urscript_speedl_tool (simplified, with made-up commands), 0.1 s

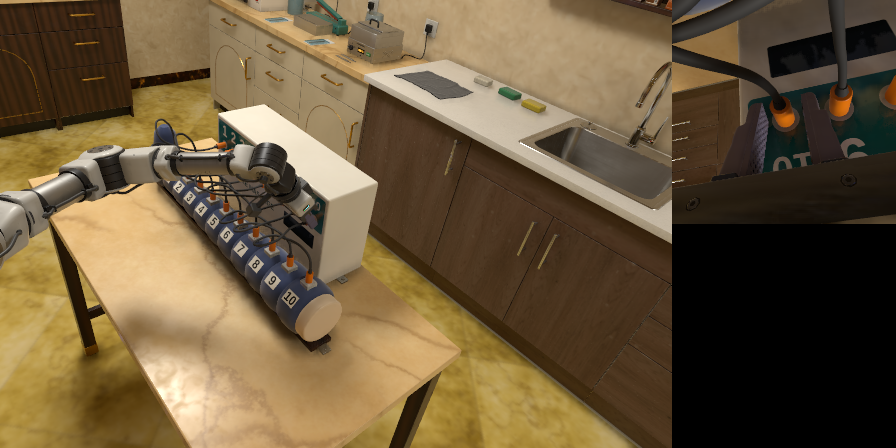R 19 678 921, 40 84 37, -66 -1 75, 29. Base. Camera 1687, 8 59 80, 99 -13 0

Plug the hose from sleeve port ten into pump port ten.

speedl(in_tool([-0.047, 0.002, -0.173, -0.01, 0.82, 0.02]), a=5)
rq_move(187)
set_base([0.000, 0.000, 0.00])
